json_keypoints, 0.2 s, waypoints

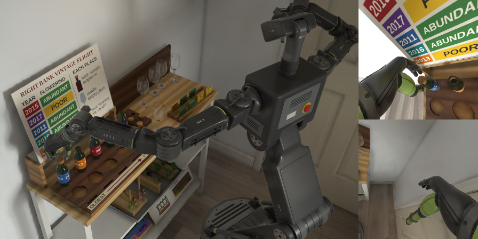R 364 -330 331, 0 0 -100, 96 -27 0, 96, tips 15 -12 123, 21 106 124, 4 106 125, -13 107 122, -28 104 102. L 333 800 173, 3 2 -100, -69 -72 -3, 29, tips 15 -25 124, 24 -68 125, 6 -69 125, -10 -43 56, -22 -42 51. Base. Camera -748 1101 1256, 60 -47 -65, -59 -81 4
{"right": {"points": [364.0, -329.5, 451.5, 308.3, -314.0, 331.4, 420.0, -345.3, 331.6], "thumb": [15.0, -12.0, 123.1], "index": [21.1, 105.7, 124.2], "middle": [4.0, 106.3, 125.3], "ring": [-12.5, 106.7, 121.6], "little": [-28.1, 104.4, 102.2]}, "left": {"points": [329.9, 798.0, 293.2, 316.2, 782.1, 172.5, 350.1, 817.6, 174.0], "thumb": [14.9, -24.6, 124.4], "index": [24.5, -67.9, 124.9], "middle": [5.7, -69.4, 125.5], "ring": [-10.0, -43.0, 55.6], "little": [-22.1, -42.0, 50.9]}, "base": [0.0, 0.0, 0.000]}

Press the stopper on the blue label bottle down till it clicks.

{"right": {"points": [364.1, -329.6, 451.5, 308.4, -314.0, 331.4, 420.1, -345.3, 331.6]}, "left": {"points": [331.0, 797.9, 300.0, 314.5, 781.3, 179.5, 350.3, 818.9, 180.6], "thumb": [14.9, -22.8, 124.4], "index": [24.5, -68.5, 125.0], "middle": [5.7, -71.1, 125.5], "ring": [-10.0, -42.1, 59.1], "little": [-21.6, -40.5, 53.9]}, "base": [-0.1, 0.1, 0.000]}
